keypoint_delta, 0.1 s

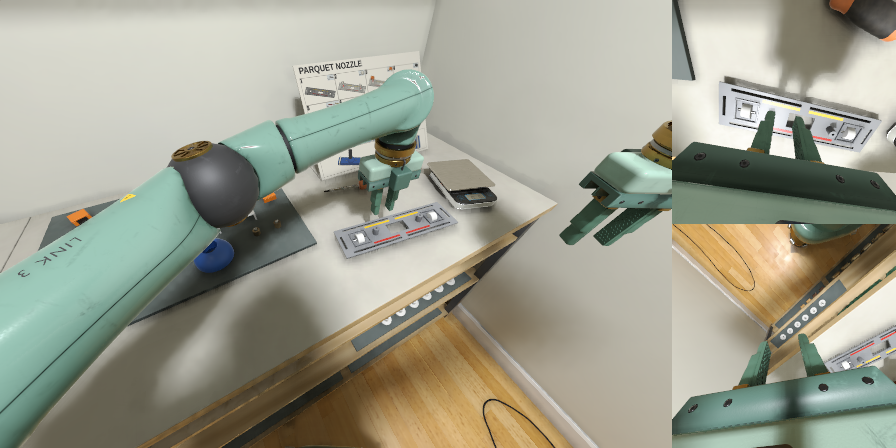R 371 249 213, 1 100 -1, -100 1 4, 40. L 103 331 367, 0 100 0, 93 0 37, 26. Base. Head 2 47. Camera 404, 0 73 69, 100 0 0

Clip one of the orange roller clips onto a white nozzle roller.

R501500500499501501499501501 L501500500 B492524503
